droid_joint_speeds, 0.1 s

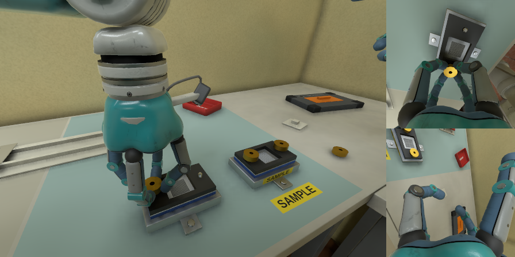R joints 21 108 -27 127 -69 24 -122, 433 -342 197, 58 50 -64, 77 -59 24, 31, tips 0 -23 112, 96 0 108, 0 22 111, -95 0 110. L joints 80 27 -79 111 -100 86 1, 333 26 47, 0 1 -100, -16 -99 -1, 19, tips 0 16 122, 16 0 122, 0 -17 122, -16 0 121. Torso joints 451. Base. Head -6 29. Camera 167 -10 220, 87 -10 -48, -11 -99 0

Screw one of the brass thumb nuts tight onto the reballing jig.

[0.00, 0.00, 0.00, 0.00, -0.01, 0.00, 0.00, 0.75, 0.000, 0.000, 0.000, 0.000, 0.000, 0.000, 0.000, 0.000, 0.000, 0.000, 0.000, 0.000, 0.12, 0.03, -0.09, 0.02, 0.08, -0.10, -1.99, 0.97, 0.000, 0.000, 0.000, 0.000, 0.000, 0.000, 0.000, 0.000, 0.000, 0.000, 0.000, 0.000, 0.000, 0.000, 0.000, 0.00, 0.00, 0.00]
